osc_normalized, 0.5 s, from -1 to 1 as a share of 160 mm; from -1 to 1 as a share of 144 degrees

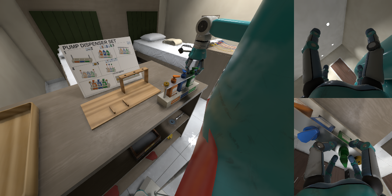R 251 -645 918, 0 0 -100, -38 -93 1, 44, tips 0 -29 123, 28 0 123, 0 29 123, -28 0 123. L 228 105 1460, -71 -41 57, -59 79 -17, 126, tips 0 73 123, 73 0 123, 0 -73 123, -73 0 123. Base. Head -52 41. Camera 128 -66 1178, 47 -59 -66, -78 -62 0

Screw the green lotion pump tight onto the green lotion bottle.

[-0.012, 0.007, 0.332, -0.001, -0.003, 0.030, 0.13, 0.000, -0.025, 0.000, 0.031, 0.000, 0.000, 0.000, 0.031, 0.001, -0.028, 0.000, 0.000, 0.000, 0.000, 0.000, 0.000, 0.000, 0.000, -1.00, 0.000, 0.000, 0.000, 0.000, 0.000, 0.000, 0.000, 0.000, 0.000, 0.000, 0.000, 0.000, 0.000, 0.000, 0.000, 0.000, 0.000]
